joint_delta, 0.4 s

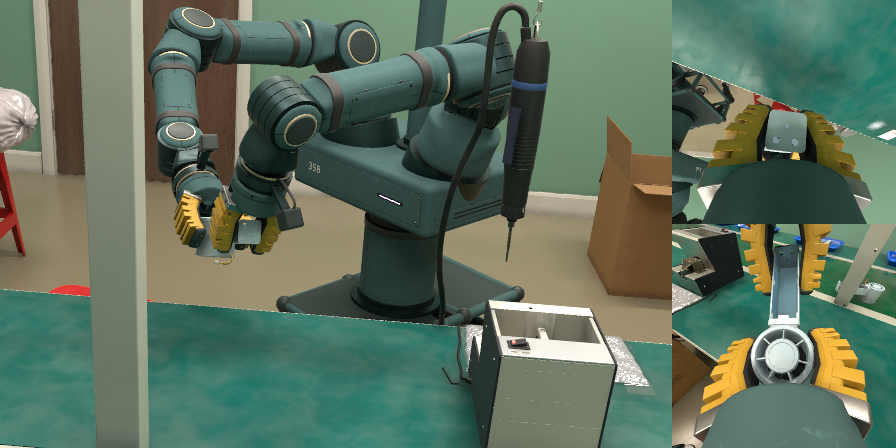R joints 6 78 46 75 15 13 73, 664 225 125, 26 90 -34, 96 -20 22, 51. L joints 34 58 49 56 139 -78 74, 687 305 155, 4 -34 -94, 93 -33 16, 27. Torso joints 7. Camera 1327 1143 615, -64 -67 -38, -74 67 7

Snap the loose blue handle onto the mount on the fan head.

R501501502500500500499490 L500500500503500502502515
